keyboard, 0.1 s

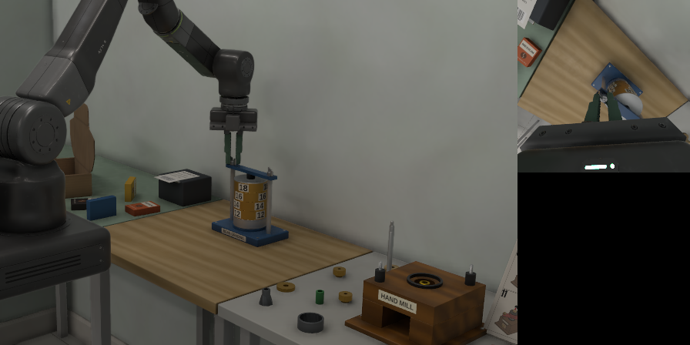R -49 484 1977, 0 100 0, 100 0 -4, 12. Base. Camera 658, 1 25 97, 100 -3 0

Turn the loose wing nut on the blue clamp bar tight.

> z28
